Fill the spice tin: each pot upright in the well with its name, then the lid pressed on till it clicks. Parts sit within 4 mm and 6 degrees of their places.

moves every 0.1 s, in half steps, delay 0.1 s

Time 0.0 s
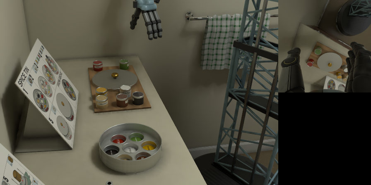C528 R507622650500600500562500421152t500408676i530590678m500590678r470590678e561451663

hold
Ri500503499r500503499
Ri500513494r500513494
Ri500520490r500520490
Ri500527483r500527483
Ri500521485r500521485
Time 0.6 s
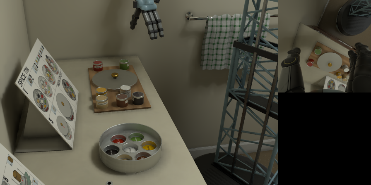C528 R507622650500600500562500421152t500407676i530610668m500590678r470610668e561451663

Ri500514489r500514489
Ri500507494r500507494
hold
hold
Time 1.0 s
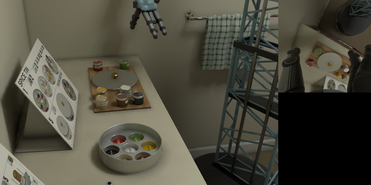C528 R507622650500600500562500421152t500407676i530624657m500590678r470624657e561451663

R499502492500498500500t500504500m500497500
R496506482500496500500t500507500m500493500
R490510466498494499500t500510500m500490500
R486514451498490499500t500510499m500490499
R485518445498488499500t500510499m500490499
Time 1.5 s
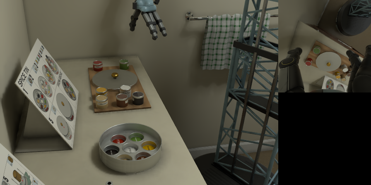C528 R505623645500600499565499424141t500416676i530624657m500581679r470624657e556452661

R485518442498488499500t500508500m500490500
R485518442500488497500t500506500m500490500
R484518444501488498500t500506500m500489500e459518478
R484518444500488500500t500507500m500489500e464516479
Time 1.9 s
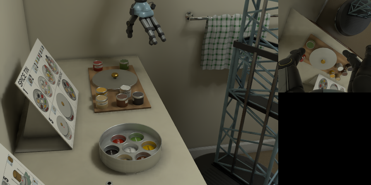C528 R502628632502600499572498430119t500426676i530624657m500568678r470624657e547456656

R487516443498488499500t500508500m500489500e463514476
R487516443498488499500t500508499m500489500
R485518442498488499500t500508500m500489500
R485518442498488499500t500508500m500489500
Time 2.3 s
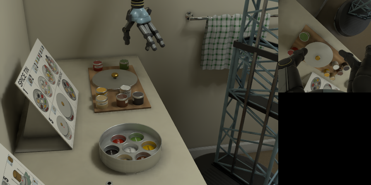C528 R499631620502600498578497437097t500434676i530624657m500554678r470624657e539459650

R484518444500488500500t500509500m500488500
R484518444500488500500t500510500m500495500
R485518442498488499500t500510500m500495500e466522473
R485516442498488499500t500509500e469522475
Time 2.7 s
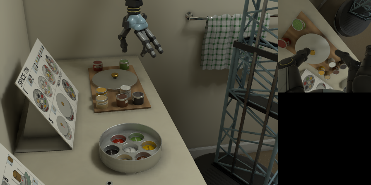C528 R495636607503600498583496445077t500444676i530624657m500544678r470624657e530463643

R485516442500488500500t500509500e467522471
R485518442500488500500t500500499
R485518442500488500500t500506499i500497503m500488498r500497503
R484518444500488500500t500502500i500501500m500499500r500501500
